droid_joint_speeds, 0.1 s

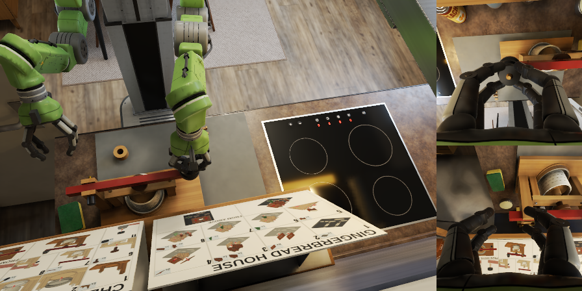R joints 10 -17 89 70 60 -137 -46, 561 -252 280, 59 2 -81, -4 100 0, 50, tips 18 -33 147, 18 33 147, -18 33 147, -18 -33 146. L joints -11 42 65 14 56 -144 153, 660 90 281, 18 -2 -98, -8 -100 0, 13, tips 19 15 145, 18 -14 144, -18 -13 145, -18 14 145. Torso joints 764. Base. Camera 934 41 1057, -37 16 -91, 21 97 9

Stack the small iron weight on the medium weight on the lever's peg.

[0.00, 0.00, 0.00, 0.00, 0.00, 0.00, 0.00, 0.60, 0.000, 0.000, 0.000, 0.000, 0.000, 0.000, 0.000, 0.000, 0.000, 0.000, 0.000, 0.000, 0.00, -0.06, 0.06, 0.01, 0.01, -0.01, 0.01, 1.00, 0.009, 0.026, 0.017, 0.000, -0.031, 0.029, -0.010, -0.040, 0.020, 0.000, 0.039, 0.029, 0.000, 0.000, 0.000, 0.00]
